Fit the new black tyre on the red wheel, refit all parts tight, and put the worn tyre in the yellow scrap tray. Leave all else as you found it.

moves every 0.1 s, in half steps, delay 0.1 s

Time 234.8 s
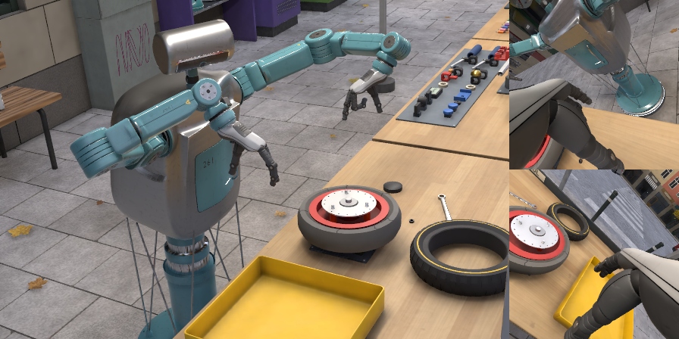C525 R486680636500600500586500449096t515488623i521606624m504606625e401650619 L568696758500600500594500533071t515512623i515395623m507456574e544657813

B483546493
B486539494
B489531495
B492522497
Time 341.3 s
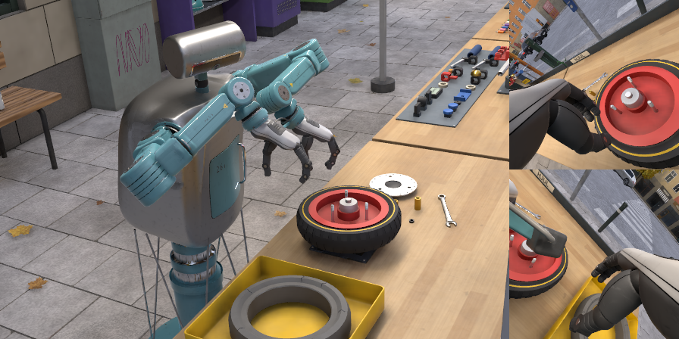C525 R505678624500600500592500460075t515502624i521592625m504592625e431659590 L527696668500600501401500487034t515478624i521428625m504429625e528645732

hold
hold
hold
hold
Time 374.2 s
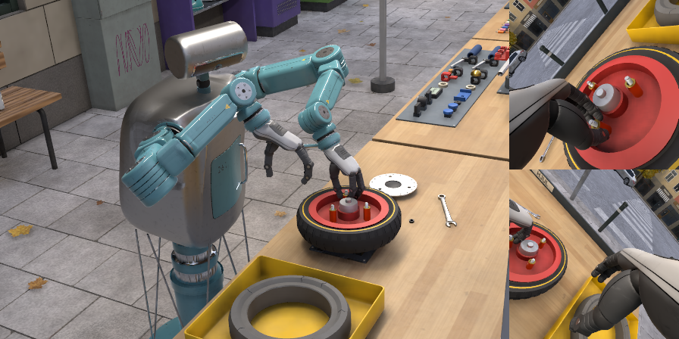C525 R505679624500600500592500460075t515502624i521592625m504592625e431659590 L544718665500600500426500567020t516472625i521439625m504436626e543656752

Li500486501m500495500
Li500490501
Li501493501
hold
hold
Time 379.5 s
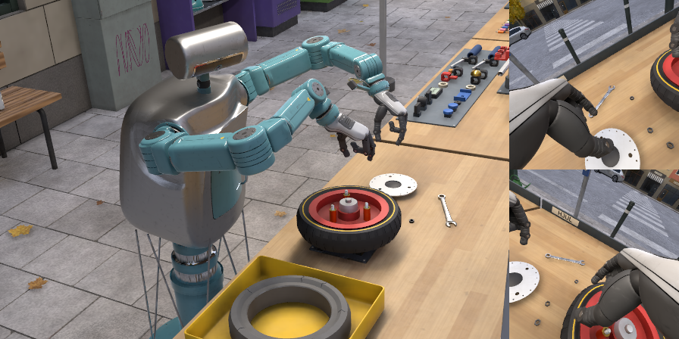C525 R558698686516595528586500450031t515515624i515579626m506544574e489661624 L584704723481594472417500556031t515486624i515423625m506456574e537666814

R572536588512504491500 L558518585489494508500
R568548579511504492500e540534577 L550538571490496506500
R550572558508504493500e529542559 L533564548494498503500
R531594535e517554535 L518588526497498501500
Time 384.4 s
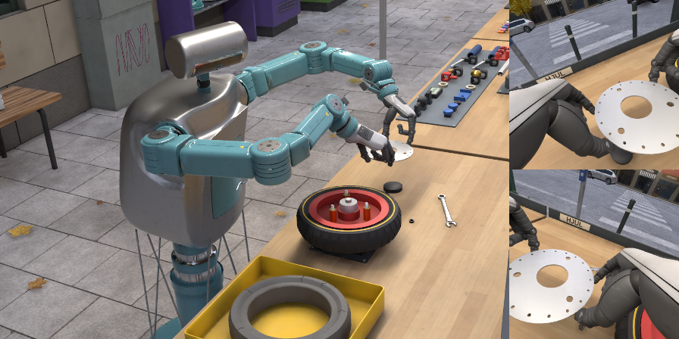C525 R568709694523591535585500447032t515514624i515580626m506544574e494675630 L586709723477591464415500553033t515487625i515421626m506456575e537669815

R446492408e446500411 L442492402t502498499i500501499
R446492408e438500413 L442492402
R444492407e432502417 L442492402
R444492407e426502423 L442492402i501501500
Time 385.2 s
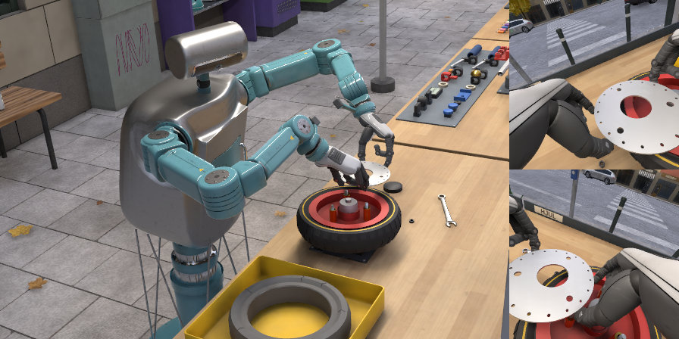C525 R544707654523591535585500447033t515514625i515580626m506544574e463676597 L563707683477591465415499553032t515486624i515420625m506456575e547661787

R453494424i501498500e417500461 L451492416i501502500
R461498438t503502500 L458496431
R474508456 L470508451
R482518474t503502499 L481520469
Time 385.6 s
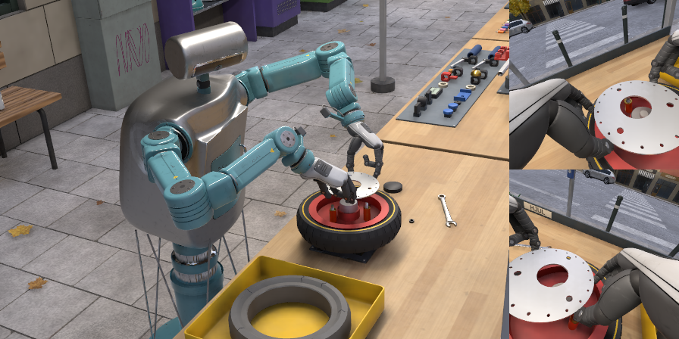C525 R536707640523591535585500447032t516514625i515579626m506544574e448677591 L555707669477591465415500553032t515486624i515421625m506456575e548660773

R492522489 L489524483
R498520499 L493520492t503499501
R501512503
Ri501499499 L496502498
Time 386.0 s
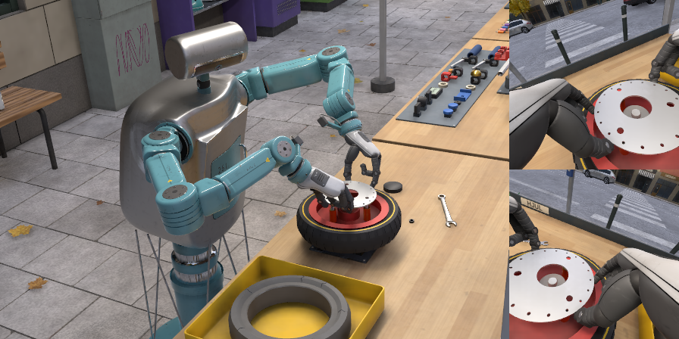C525 R535711638522591535584500447032t515514624i515579626m506544574e445679590 L554711667477591464415500553032t515486625i515421625m506456575e548662771

hold
hold
R501502503499500497500t502502500 L497504496498500499500
R501506503497500496500 L496510498496500498500i500502501
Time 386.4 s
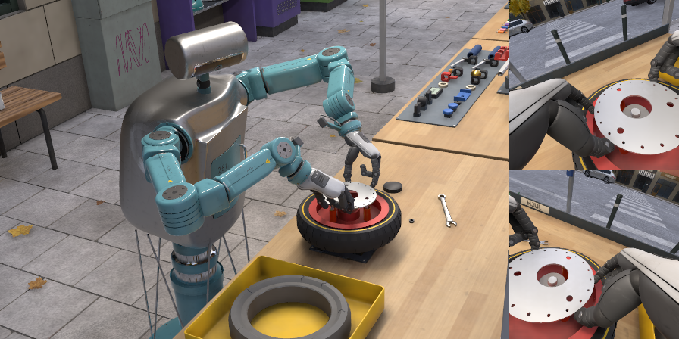C525 R535712638523591535584499446032t515514624i515579625m506544574e445679590 L553712667478591464415500553032t515486625i515421625m506456575e548663771

R500510504497498496500 L496512498495500497500e501504503
R502512505496498498500 L498512499t503499499
R501514503i500498501 L496512498496500498500
R501512503 L496514498
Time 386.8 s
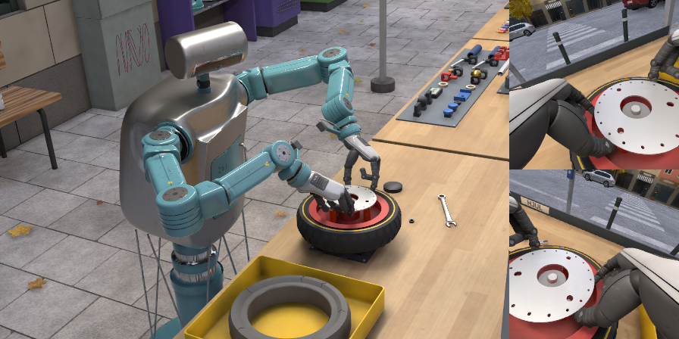C525 R535714638524591533585497447032t515515624i515580625m506544574e445680590 L553715667479590462415503553032t515486624i515421626m506456575e548664772

R501510503501500498500 L498510499500500500500i501502499
R501508503t502501500 L499508497i501501499
hold
Rt503501501
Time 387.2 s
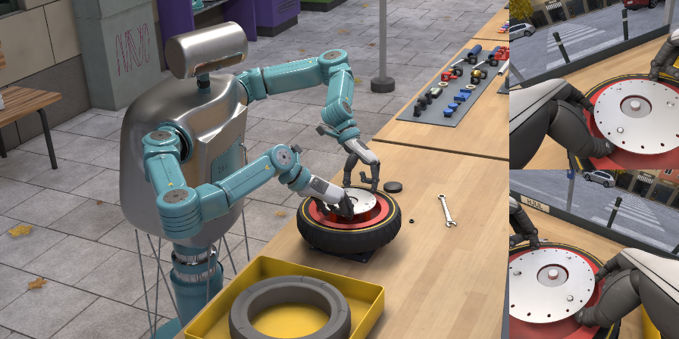C525 R535716639524591533585497447032t515515624i515579626m506544574e444681590 L553717667479590462415503553032t515486624i515421625m506456575e549665771

hold
Ri501499500 Lt503498501
hold
R501502503i501500500 L498500499
R501506503 L498504499i501500500
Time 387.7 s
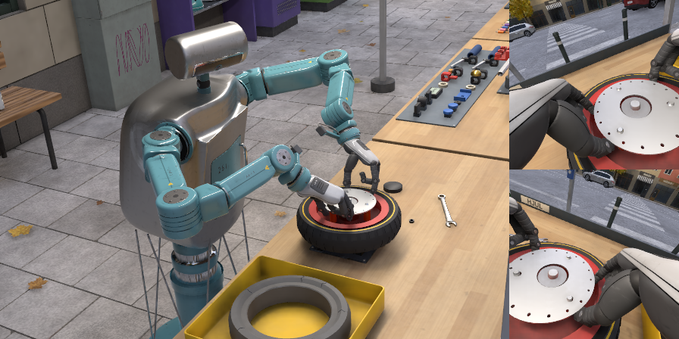C525 R535716639524591533585497447032t515514625i515579626m506544574e444681590 L553717667479590462415503553032t515486625i515421625m506456575e549665772

R501508503 L499508497
R501506503t502501499 L499508497t502498500i500500501
R501504503
Ri500499499
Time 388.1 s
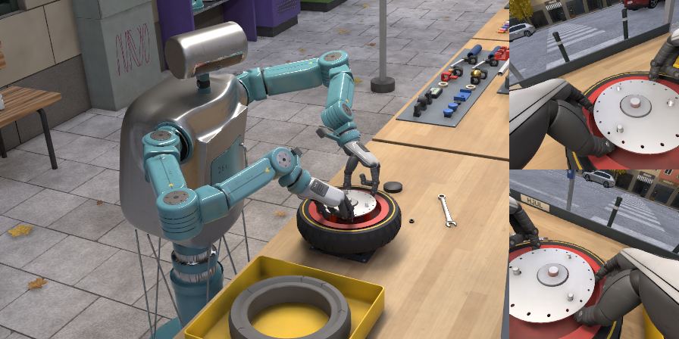C525 R535718639524591533585497447032t515515624i516579626m506544574e444682590 L553718667479590462415503553032t516485625i515420626m506456575e549666771

Li500501499
Lt502499499
R500498500
R497498496 L501500503
R495498493i500500501 L505500507t501499500
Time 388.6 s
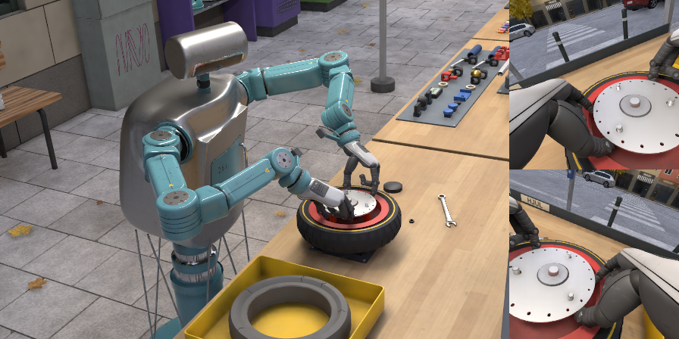C525 R535718638524591533585497447032t516515624i515579625m506544574e444682590 L553718667479590462415503553031t516485624i515421625m506456575e549666772

R492496489 L508498511
R493490487t500500501 L509492512t499500500
R494470490t499500500 L506474510t499501500
R496448495 L503456506i500499500
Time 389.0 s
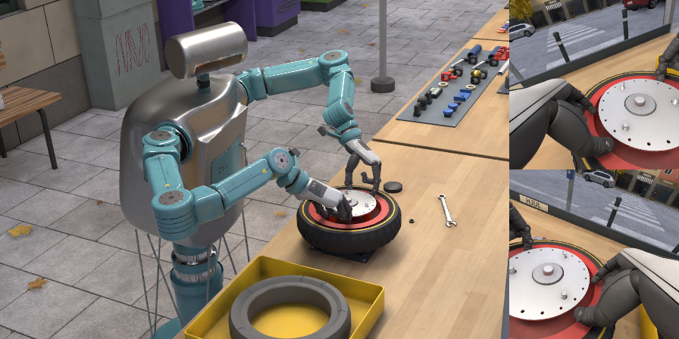C525 R534715636525591534585497447031t517515625i515579626m506544574e442681589 L555716670479590462415503553031t516485624i515421625m506456575e549665774

R496428498t499500500e504464500 L501442503t499501500e490462506
R495414497497500501500e505454503 L502438505503500499500
R478414490490496506500e499456502 L501450523510504494500
R457420483483492511500 L503464545517508489500
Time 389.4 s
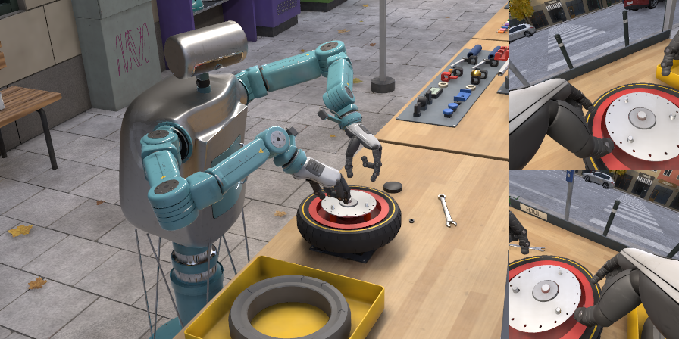C525 R531698635523592531585496448032t516515624i515579626m506544574e442672590 L555704672481591464416503554032t515485624i515421625m506456575e547657776

R432428474474490518500 L504472571528512483500
R414432469468488521500 L504470587535516478500
R413440468465486522500 L504474589536516476500
R423450469469488519500 L504478580532514479500
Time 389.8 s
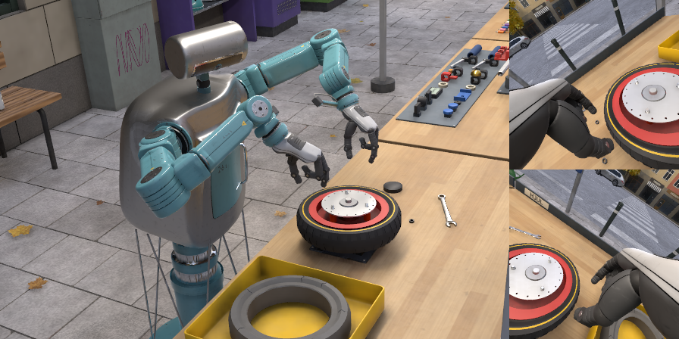C525 R514684628508599511590497456031t516515624i515579626m506544574e436665589 L556698690493599487422502562032t515485624i515420625m506456575e544650785

R445466479478492515500 L503486557524512486500e485476528
R467480486485496510500 L501492535516508493500
R484490491 L500496516
L500498504503500499500
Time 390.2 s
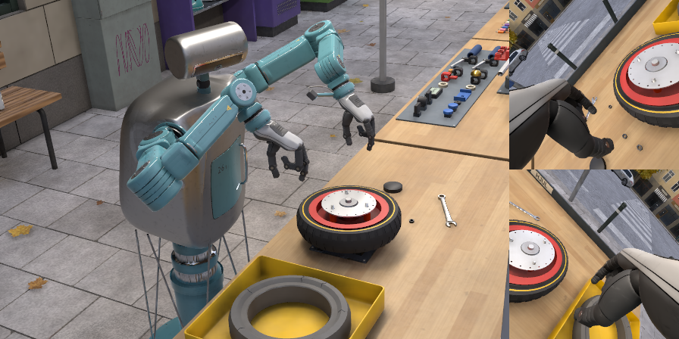C525 R506679624501600500592499460031t516515624i515579626m506544574e433662590 L557696699499600499426500567032t515485624i515420625m506456575e542647790

R500500500
hold
hold
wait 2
R503502499
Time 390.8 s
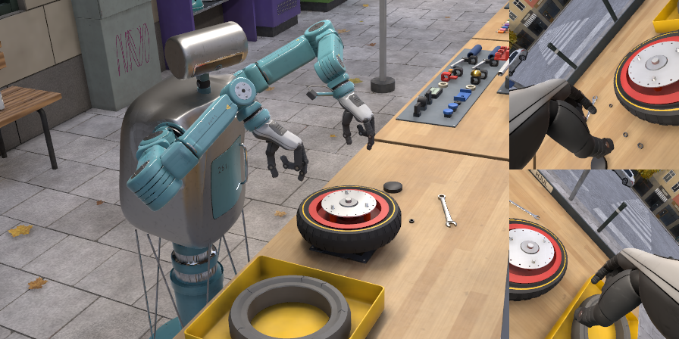C525 R506679624500600500591499460031t516515624i515579626m506544574e433662590 L557696699500600500426500567032t515485624i515420625m506456575e542647789

hold
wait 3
Lt500503501i500496501
Lt500510502i500491502
Lt500518501i500481500
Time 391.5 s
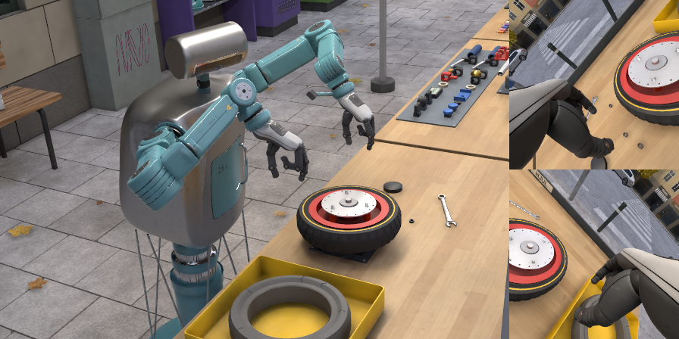C525 R506679624500600500591499460031t516515624i515579626m506544574e434662590 L557696699500600500426500567035t515487625i515418626m506456575e542647789

Lt500521499i500482499
Lt500514498
Lt500509498i500492498
hold
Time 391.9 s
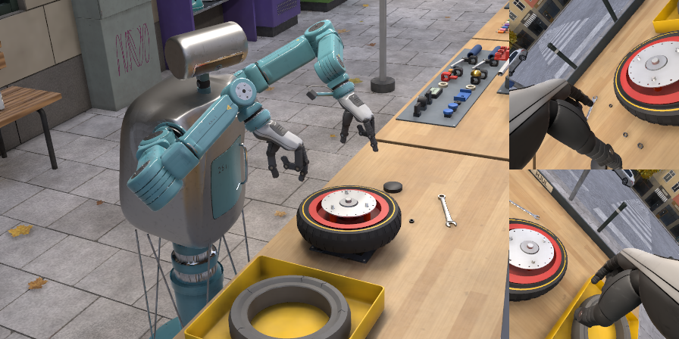C525 R506679624500600500591499460031t516515624i515579626m506544574e434662590 L557696699500600500426500567066t515509624i515398625m506456575e542647789

Lt500503499
B500500499
B501500491
B503500476
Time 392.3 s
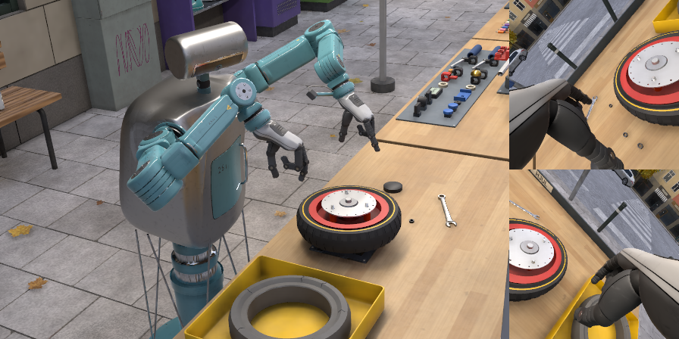C525 R506679624500600500591499459031t516515624i515579626m506544574e432662590 L557696699500600500426500567072t515512623i515395624m506456575e542647788

B504500459
B505500446
B506500438
B507499435
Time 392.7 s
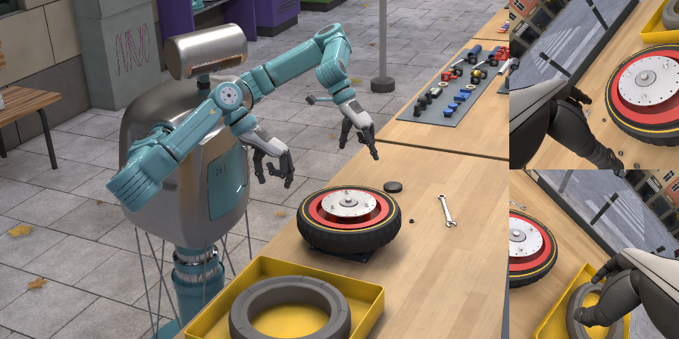C525 R493679614500600500585499447031t516515624i515579626m506544574e413662590 L554696681499600500436500577072t515512623i515395624m506456575e552647769

B507499437
R500500500 B506500444
B504500456
B502500472
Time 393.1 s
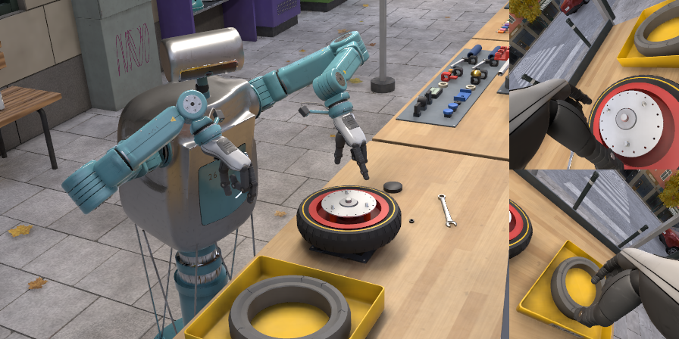C525 R473679602501600500574499433031t516515624i515579626m506544574e392662593 L545696657499600500451500587072t515512623i515395624m506456575e560647746

B501500489
hold
hold
hold
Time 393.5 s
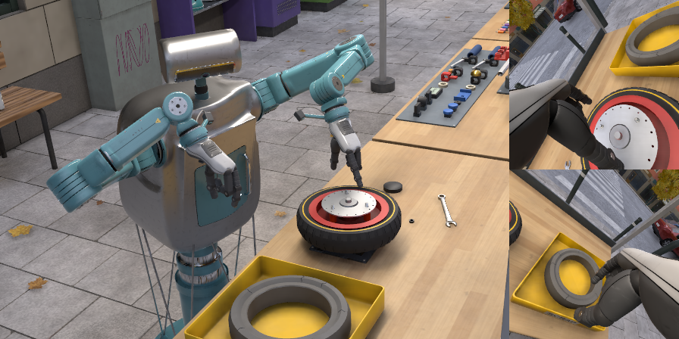C525 R469679601500600500572499430031t516515624i515579626m506544574e389662594 L543696653499600500454500589072t515512623i515395624m506456575e560647743

hold
hold
hold
L502502505500504500500t500490502i500505502
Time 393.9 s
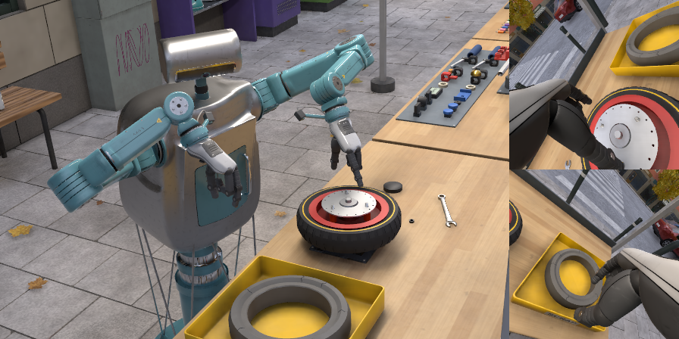C525 R469679601500600500572499430031t516515624i515579626m506544574e390662594 L543696653499600500454500589072t515512623i515395624m506456575e560647743

L501504510500510500500t500484501i500511501
L505508519500518500500t500485499i500511501
L511512526500528500500t500490494i500511497
L512518536500538500500t500491488i500512489
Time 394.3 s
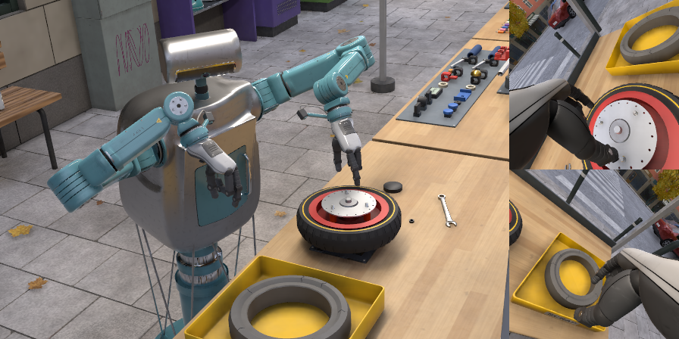C525 R469679601500600500572499430031t516515624i515579626m506544574e389662594 L544698657500600500466500594048t515495623i515408625m506456575e562650749

L514522544500546500500t501489485i501514483
L514524549500550500500t501490488i501511486
L515526552500552500500t501488493i501510493
L515526552500552500500i501510498
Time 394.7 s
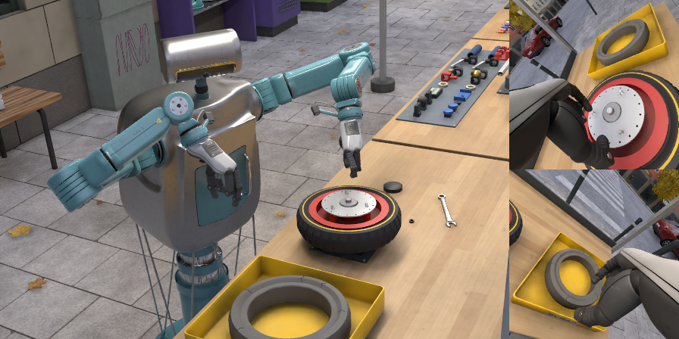C525 R469679601500600500572499430031t516515624i515579626m506544574e389662594 L547703667500600500501500600026t516482608i516425608m506456575e564659762

L517526553500552500500i501505500e499530547
L516524550500552500500t500499500i501505500
L516524550500554500500i500504500
L517526553501554498500t500500499i500503500
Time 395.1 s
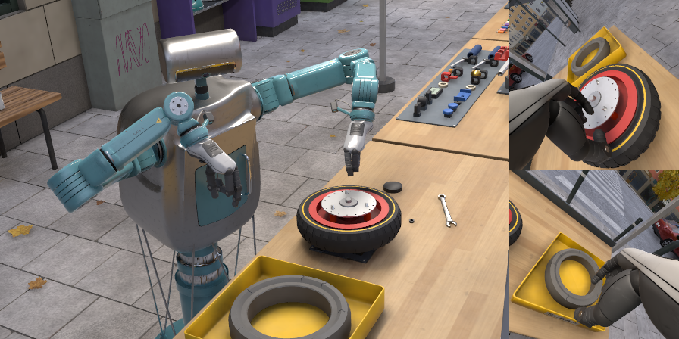C525 R469679601500600500572499430031t516515624i515579626m506544574e389662594 L551708678499600499538501592017t517477607i517432608m506456575e564666771

L517526553501554498500t501497500
L516524550501552498500t501496500
L516526550500552500500t500499500i500502499m500500499
L516530550500552500500t500498498i501504498m500500497
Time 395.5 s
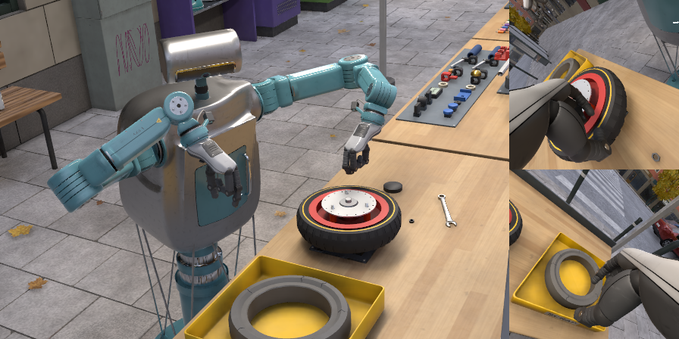C525 R469679601500600500572499430031t516515624i515579626m506544574e389662594 L554714689500600499570501571014t517474607i517434608m506457574e564671774

L514536549501552498500t500501500i500501500m501500500e501508498
L514546542501544498500t500498500i500502500m500500501
L511558534501534498500i499498501
L507570520502522501500
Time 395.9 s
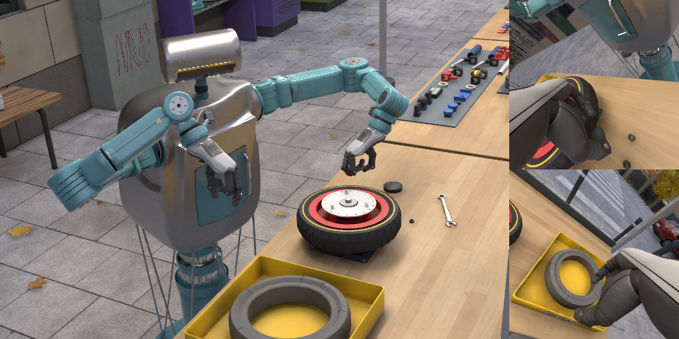C525 R469679601500600500572499430031t516515624i515579626m506544574e389662594 L557723698500600499589500545011t517473606i518436607m506457574e564674774

L503572511502512501500i500498500
L501564503
L500550500
L500534500
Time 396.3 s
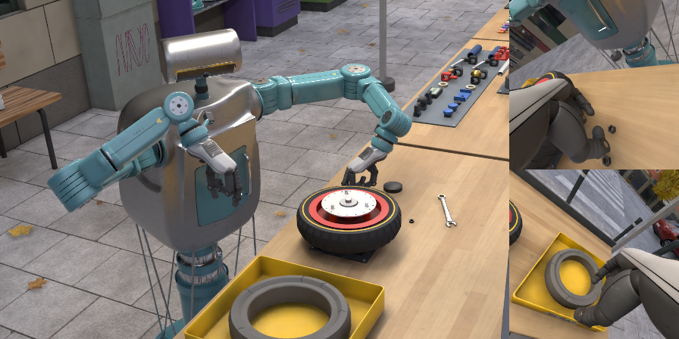C525 R469679601500600500572499430031t516515624i515579626m506544574e389662594 L558737699499600500592501540012t517472606i518434608m506457574e564679773

L500520500
L500510500
hold
hold
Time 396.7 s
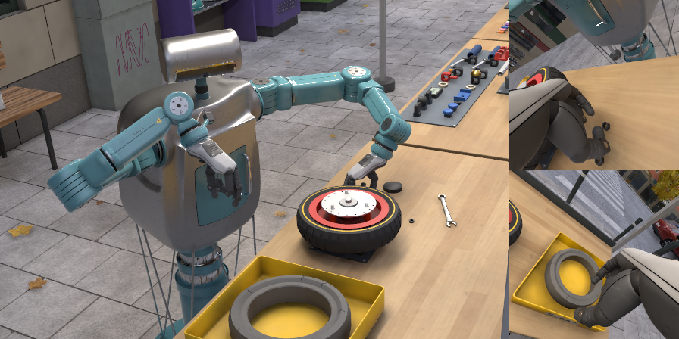C525 R469679601500600500572499430031t516515624i515579626m506544574e389662594 L558740700500600500592500540012t517472606i518434607m506457574e564680773

hold
L497512496500498500500
L496524495498496499500
L496530498e501502498
L497528501501498498500
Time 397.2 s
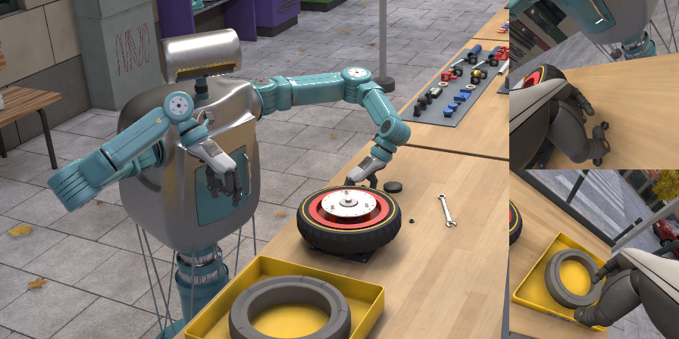C525 R469679601500600500572499430031t516515624i515579626m506544574e390662594 L557743699500600500591500542012t517472606i518434607m506457574e564681773

L498524499
L498522499
L500514500
hold
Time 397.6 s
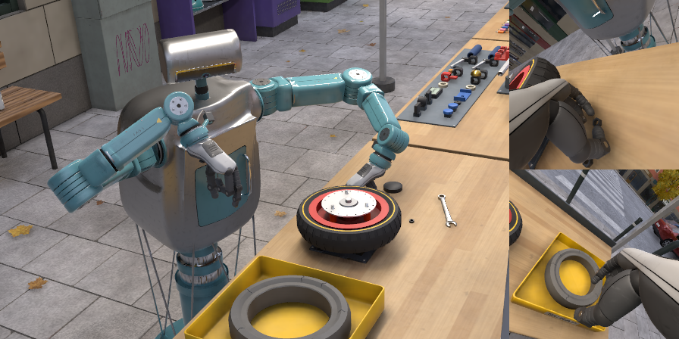C525 R469679601500600500572499430031t516515624i515579626m506544574e390662594 L557748699501600500591499542012t517472606i518434607m506457574e565682772

L502502501
hold
Lt501498500i500502501
Lt500495500i500504501
Li500504501
Lt500497500i500504500
Li500505500
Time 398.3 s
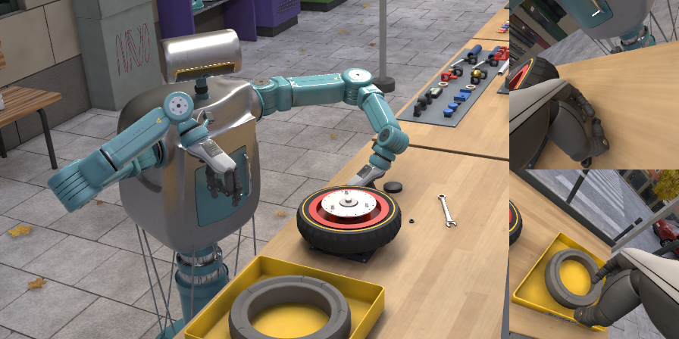C525 R469679601500600500572499430031t516515624i515579626m506544574e390662594 L557748699500600500591500542006t517468606i518437607m506457574e565682772

Lt500499500
Lt500498500i500504500
Lt500497500i500504500
Lt500501500i500501500
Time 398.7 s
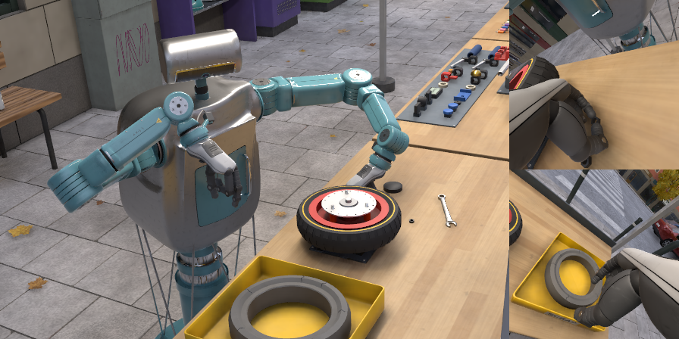C525 R469679601500600500572499430031t516515624i515579626m506544574e390662594 L557748699500600500591500542003t517466606i518441607m506457574e565682772

L502504501500500500500t500499499i500502499m500500499
Lt501498498i501503498m500500497
Lt501497498
Lt501496498i501504499m500500497
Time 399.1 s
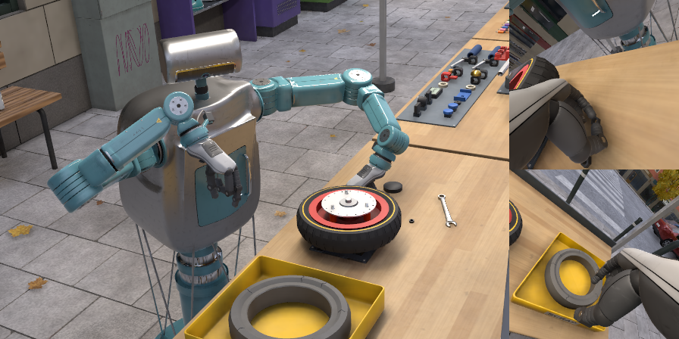C525 R469679601500600500572499430031t516515624i515579626m506544574e390662594 L557748699500600500591500542002t518466606i519441607m506457572e565682772

Lt500497499m500500497
Lm500500497
L502500501m500500497
L502494501t500496499m500500497
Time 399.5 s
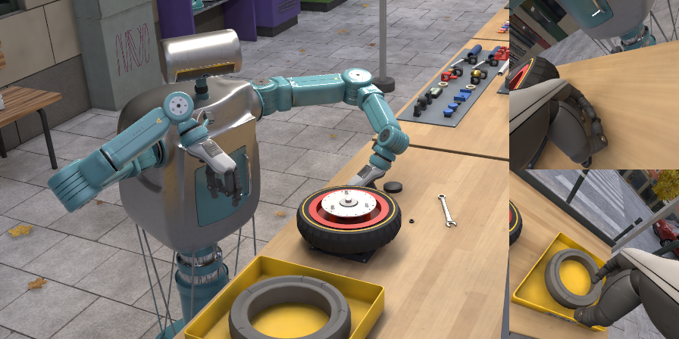C525 R469679601500600500572499430031t516515624i515579626m506544574e390662594 L557748699500600500591500542002t518466606i519442607m506456568e565682772

L502484501
L500474500i500504498m500500497
L500464500
L500442500
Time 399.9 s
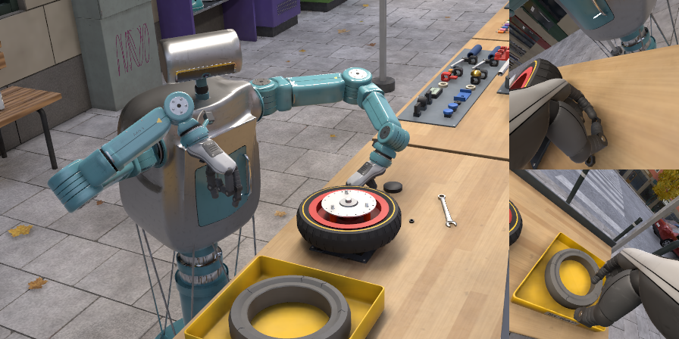C525 R469679601500600500572499430031t516515624i515579626m506544574e390662594 L557744699500600500591500542002t518466606i518442608m506456565e564680773

L499418502m500499498
L498396499e498464504
L498384499500496500500e497460505
L497392494500480500500e495464509
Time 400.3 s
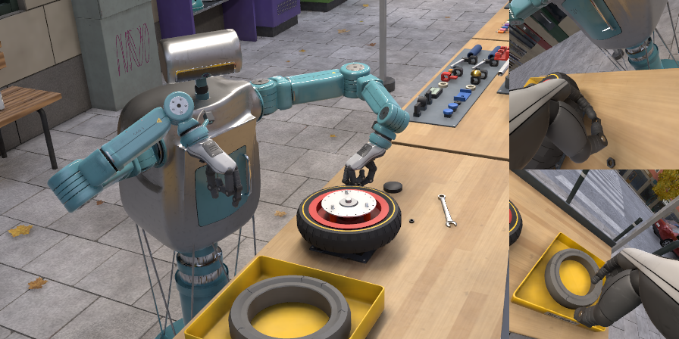C525 R469679601500600500572499430031t516515624i515579626m506544574e389662594 L557725699501600500590500543002t518466606i518442608m506455563e564673774

L495414488501462503500
L495444481501444503500
L492472477500430500500
L490490476500424500500
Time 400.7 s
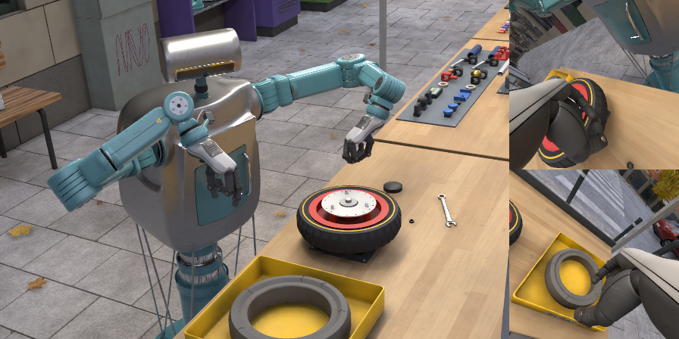C525 R469679601500600500572500430031t516515624i515579626m506544574e389662594 L556709696500600500572500569002t518466606i518442608m506455563e562670780

L488498475499422502500
L489500474499422502500
L489500474498422499500
L491500475498422499500e500484500
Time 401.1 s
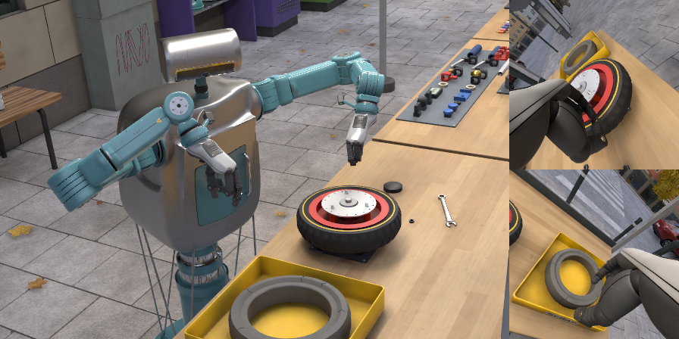C525 R469679601500600500572500430031t516515624i515579626m506544574e389662594 L554709690500600501523499597002t518466606i518442608m506455563e560669784

L490500476499422502500e504478484
L489500474499422502500
L489500474500420500500
L491500475500420500500
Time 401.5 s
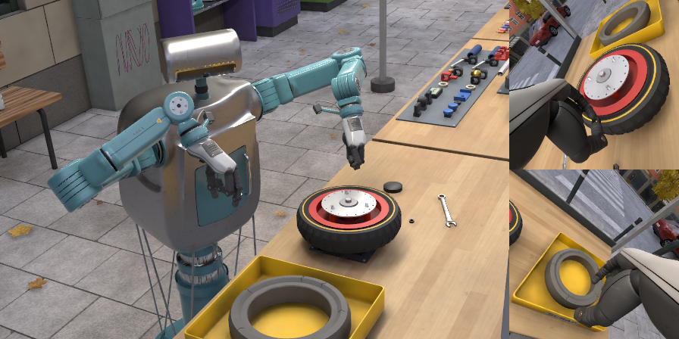C525 R469679601500600500572499430031t516515624i515579626m506544574e390662594 L551709685500600501467499594002t518466606i518442608m506455563e562665777

L491498475497422501500
L489500474497422501500e510462403
L489500474500420500500e504456390
L492500473500420500500e495462385
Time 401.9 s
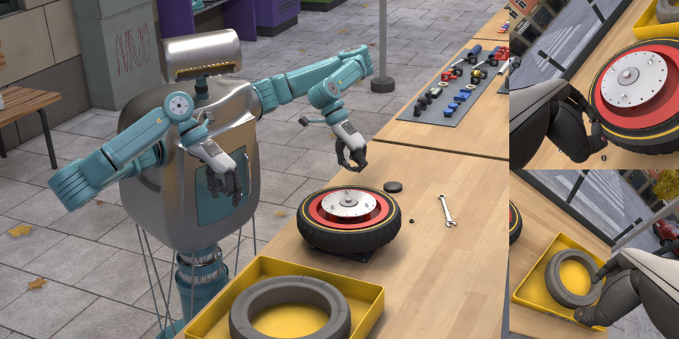C525 R469679601500600500572499430031t516515624i515579626m506544574e390662594 L549709680500600500421500561002t518466606i518442608m506455563e564657757

L489498474500422500500e488472389
L488502475500422500500e473460391
L489502474500422500500e456436402
L491500475500422500500e441424413
